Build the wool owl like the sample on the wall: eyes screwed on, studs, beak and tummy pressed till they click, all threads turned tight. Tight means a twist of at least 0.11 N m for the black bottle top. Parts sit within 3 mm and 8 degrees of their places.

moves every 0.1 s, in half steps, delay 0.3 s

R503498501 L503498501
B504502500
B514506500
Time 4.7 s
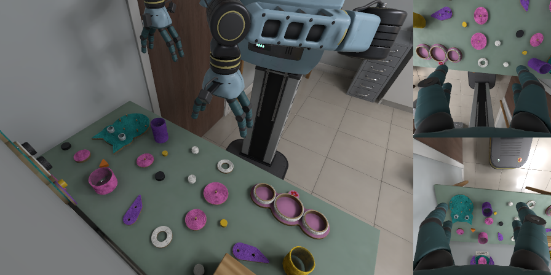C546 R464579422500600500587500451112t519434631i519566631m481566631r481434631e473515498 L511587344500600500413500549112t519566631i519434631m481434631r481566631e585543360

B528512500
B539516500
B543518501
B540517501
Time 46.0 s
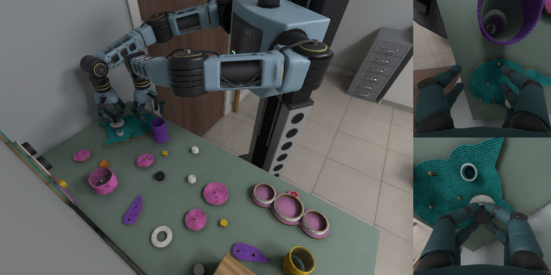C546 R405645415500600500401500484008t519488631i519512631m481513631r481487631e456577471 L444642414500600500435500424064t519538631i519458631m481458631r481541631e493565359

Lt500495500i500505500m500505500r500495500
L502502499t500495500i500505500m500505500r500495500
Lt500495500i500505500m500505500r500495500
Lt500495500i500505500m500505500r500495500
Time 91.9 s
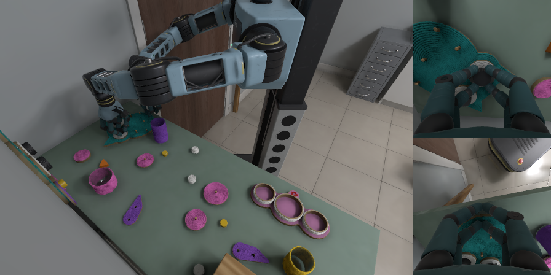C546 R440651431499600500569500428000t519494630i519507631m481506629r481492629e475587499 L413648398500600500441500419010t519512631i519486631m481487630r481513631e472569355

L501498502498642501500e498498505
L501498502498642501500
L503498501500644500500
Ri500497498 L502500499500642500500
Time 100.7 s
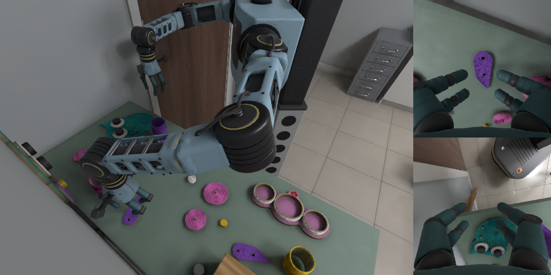C546 R443632448500600500569500428051t519466631i519533631m481533631r481467631e477580517 L447646317501600501405501532041t518528612i519471613m481471613r481529613e518565307

hold
hold
hold
L502498504
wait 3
L501508502500498500500
L500520500500496500500
L500534500
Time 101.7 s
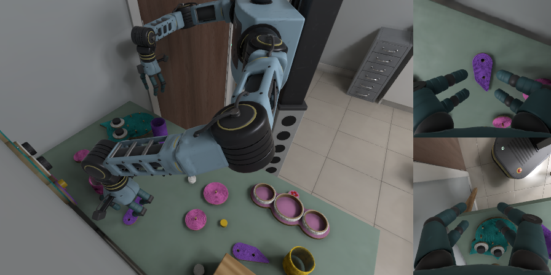C546 R443632448500600500569500428051t519466631i519533631m481533631r481467631e477580517 L447648317500600500405500532041t518528612i519471613m481471613r481529613e518565308

L500540500498496501500
L501538502
L503534501
L503524501
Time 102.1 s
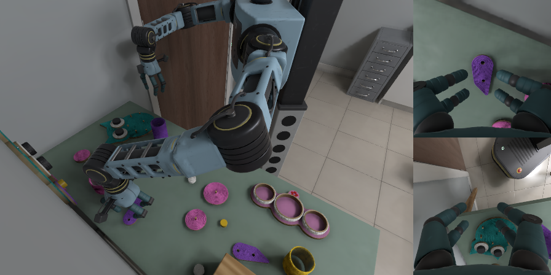C546 R443632448500600500569500428051t519466631i519533631m481533631r481467631e477580517 L446651316501600500405500530041t518528612i519471613m481471613r481529613e517565308

L501518502t500497497i500503497m500503497r500497497
hold
hold
Lt500496499i500503498m500503498r500497498
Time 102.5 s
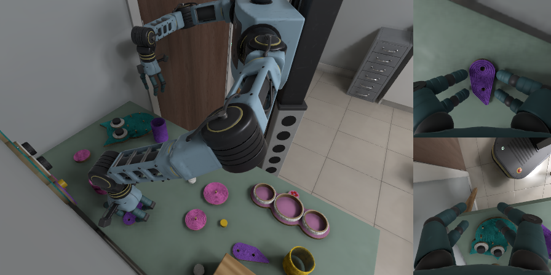C546 R443632448500600500569500428051t519466631i519533631m481533631r481467631e477580517 L446657316500600500404500529041t518528612i519471613m481471613r481529613e514567309

L503498501i500504499m500504499r500497499
Lt500496499i500504499r500496499
Lt500501500i500499500m500504499r500496499
Li500499500m500506499r500494499
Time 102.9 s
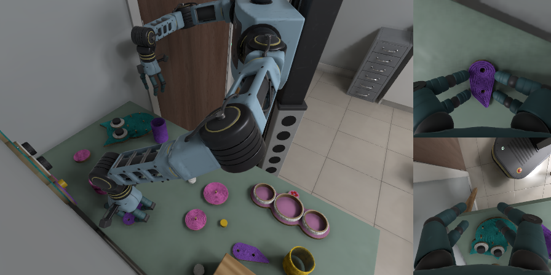C546 R443632448500600500569500428051t519466631i519533631m481533631r481467631e477580517 L446658316500600500404500529034t518524610i519475610m481475610r481525610e514567309

hold
Lm500505500r500495500
Lt500499500i500501500m500501500r500499500
Lt500497498i500504498m500503498r500497498
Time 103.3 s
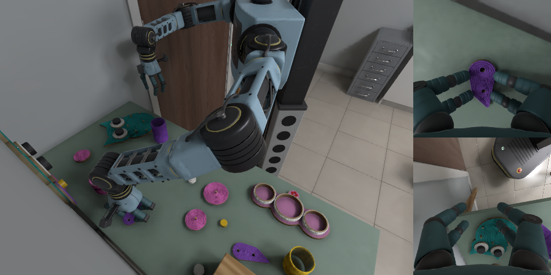C546 R443632448500600500569500428051t519466631i519533631m481533631r481467631e477580517 L446658316500600499404500529032t518524609i519475609m481480609r481520609e514567309

L501500502500500500500m500504497r500496497
Lt500497499i500504498m500505498r500495498
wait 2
L503498501t500498499
L503486501
L504470503
L504438507500502500500
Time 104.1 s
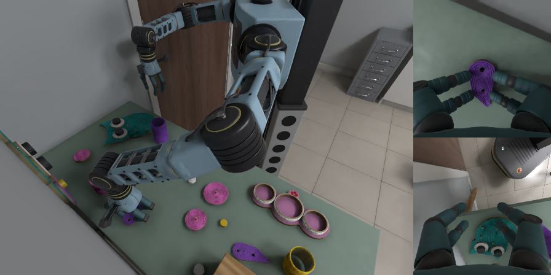C546 R443632448500600500569500428051t519466631i519533631m481533631r481467631e477580517 L446658316500600500404500529029t518522609i519477609m481480609r481520609e514567309

L507408517500506500500
L512384539500512500500
L518374563500520500500
L521382595500532500500
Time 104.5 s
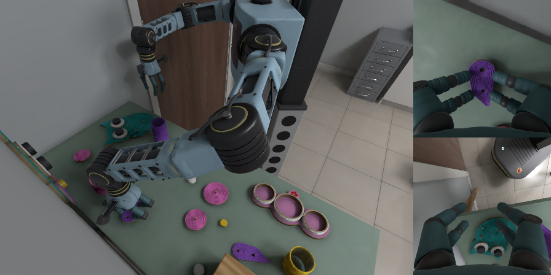C546 R443632448500600500569500428051t519466631i519533631m481533631r481467631e477580517 L446650317500600500405500530029t518522609i519477609m481480610r481520610e517566308

L524400621499540498500
L521426641501546497500e469478510
L515446655501550497500e446476518
L505466663501554497500e422472528
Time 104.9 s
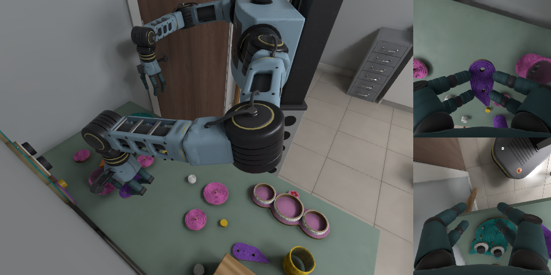C546 R443632448500600500569500428051t519466631i519533631m481533631r481467631e477580517 L449630330499600499410499544029t518522608i519477609m481480610r481520610e522563307

L495482666501554497500e404476540
L484492665502556499500e388474557
L472496664502556499500e380476573
L459504662502556499500e376482591
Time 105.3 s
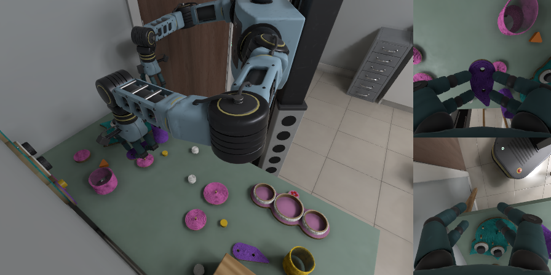C546 R443632448500600500569500428051t519466631i519533631m481533631r481467631e477580517 L450624352500600499424500565029t518522608i519477609m481480610r481520610e515560309

L451512660502554499500e381490604
L445536647503550501500
L443558632503546501500
L455578599503536501500
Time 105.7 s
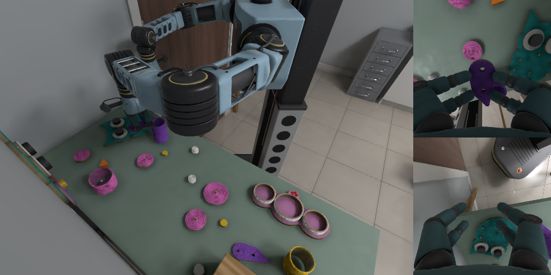C546 R443632448500600500569500428051t519466631i519533631m481533631r481467631e477580517 L444624382501600499452501588029t518522608i519477609m481480610r481520610e491556324

L469586566503524501500
L485578535502512504500
L493566517502506504500
L499548507
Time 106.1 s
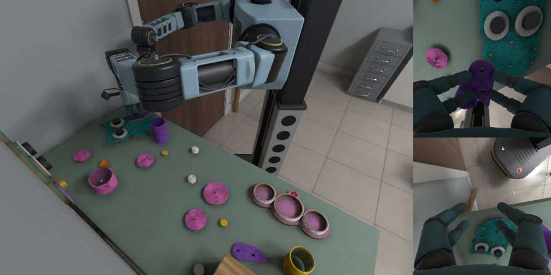C546 R443632449500600500569500428051t519466631i519533631m481533631r481467631e477580517 L435635400501600499472501596029t518522608i519477609m481480610r481520610e478560340

L501532502
hold
L503506501
L503502501
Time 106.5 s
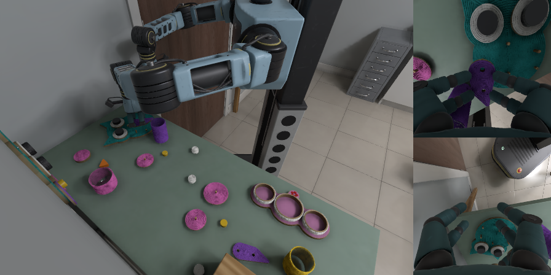C546 R443632448500600500569500428051t519466631i519533631m481533631r481467631e477580517 L434644402500600499475501597029t518522608i519477609m481480610r481520610e476564343

hold
hold
hold
hold
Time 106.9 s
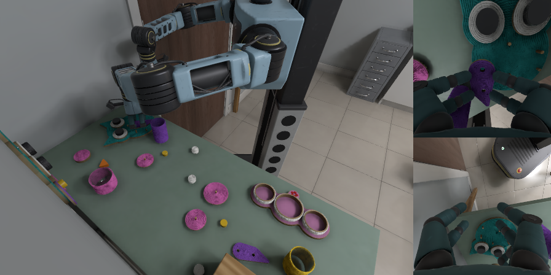C546 R443632449500600500569500428051t519466631i519533631m481533631r481467631e477580517 L434645402500600500475500597029t518522608i519477609m481480610r481520610e476565343

L502510499500502500500
L504522498500504500500
L504530500500506500500
L504528500i500502499m500505496r500495496
L503522501
L502516499
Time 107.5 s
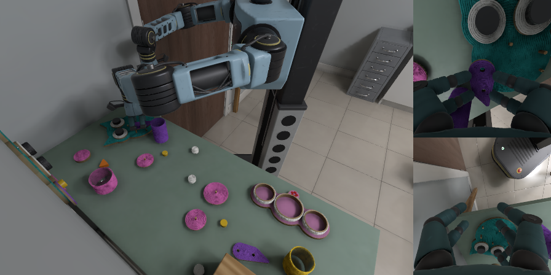C546 R443632448500600500569500428051t519466631i519533631m481533631r481467631e477580517 L434648402500600500477500597029t518522608i519477609m481480610r481520610e476567343

L502512499
L502510499
L503510501
L503512501
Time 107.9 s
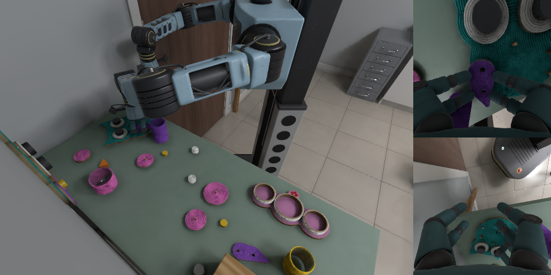C546 R443632448500600500569500428051t519466631i519533631m481533631r481467631e477580517 L435651402500600500478500597029t518522608i519477609m481480609r481519609e476568344

L503514501
L502514499
L502510499
hold
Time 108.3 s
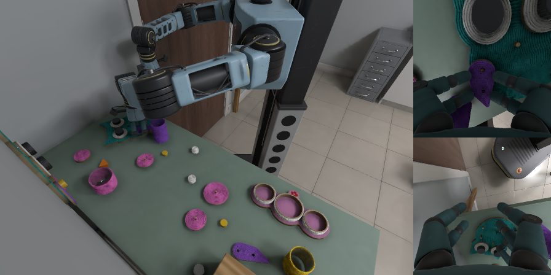C546 R443632449500600500569500428051t519466631i519533631m481533631r481467631e477580517 L435654402500600500478500597029t518522608i519477609m481480609r481519609e476569344

hold
hold
hold
hold
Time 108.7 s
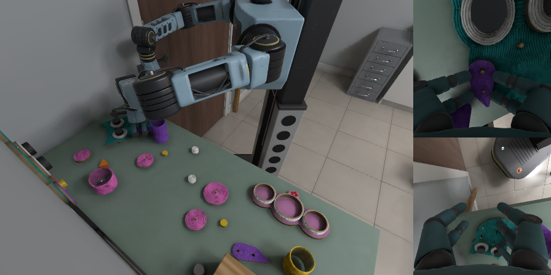C546 R443632448500600500569500428051t519466631i519533631m481533631r481467631e477580517 L435655402500600500478500597029t518522608i519477609m481480609r481519609e476570345

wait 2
Lt500499500i500501500m500503499r500498499
L503498501t500499500i500500499m500500501r500500501
Lt500502500i500498500m500498500r500502500
R500498500 L502494499t500503501i500497502m500496500r500504500
R494494489 L502484499m500496500r500505500
R484490474500498500500 L502468495t500502501i500498501m500496501r500505501
R466480450 L498448474
R452474431 L494432442t500501501e523462454
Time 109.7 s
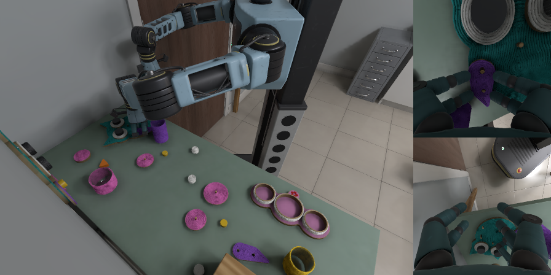C546 R443632449500600500569500428051t519466631i519533631m481533631r481467631e477580517 L435655402500600500478500597031t518523609i519476609m481478609r481521609e476570345

R442468417 L497430400e539460429
R442468417 L507438369
R454472431 L538452359
R467480452 L574460370
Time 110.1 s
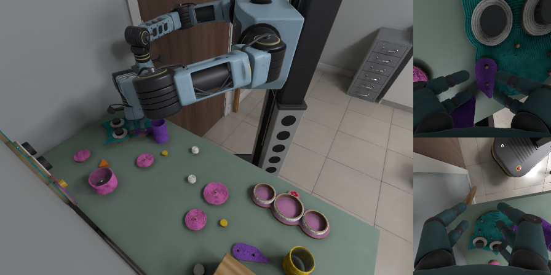C546 R437629440501600500570500428051t519466631i519533631m481533631r481467631e473577505 L434646397500600500478500597035t518525610i519474610m481475610r481525610e479564337

R483488473 L613464410
L639466455
L641470497
L624476520
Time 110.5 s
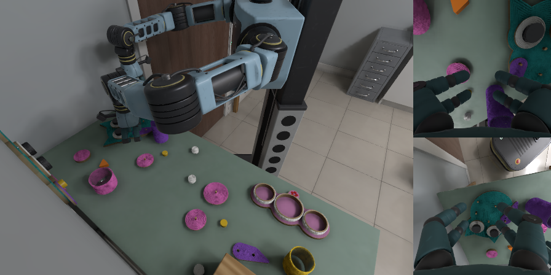C546 R429625430501600501570500428051t519466631i519533631m481533631r481467631e471574494 L438639376499600500478499597035t518526610i519474610m481475610r481526610e490561324

L593482525
L564488522
L537494514
R501498502
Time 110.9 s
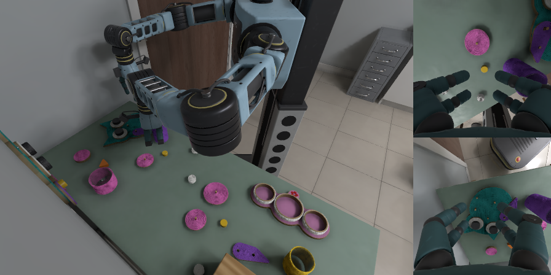C546 R428624428500600500570500428051t519466631i519533631m481533631r481467631e471574492 L460633372499600500478500597035t518526610i519474610m481475610r481526610e506561313

hold
L504498503
hold
hold
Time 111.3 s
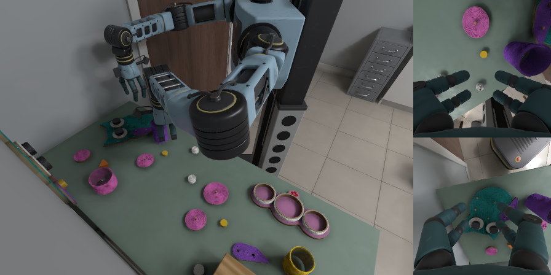C546 R428625428500600500570500428051t519466631i519533631m481533631r481467631e471574492 L468632374499600500478500597035t518526610i519474610m481475610r481526610e508561311

hold
hold
L502498504
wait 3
B499501502
B498503509
B496507519
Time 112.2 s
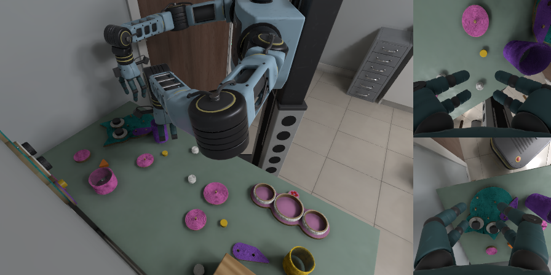C546 R428624428500600500570500428051t519466631i519533631m481533631r481467631e471574492 L468632375500600500478500597035t518526610i519474610m481475610r481526610e508561311

B494512530
B491516540
B489519550
B487522558
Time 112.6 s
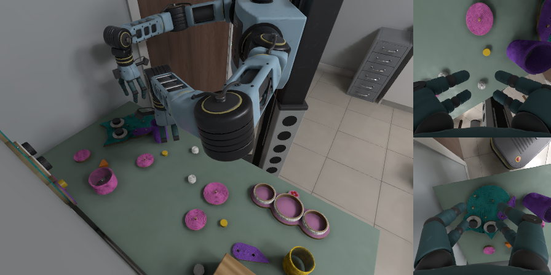C546 R429625424500600500571500430051t519466631i519533631m481533631r481467631e470574488 L470632372500600500475500597035t518526610i519474610m481475610r481526610e512561309

B486524566
B484526572
B482528577
B481530580
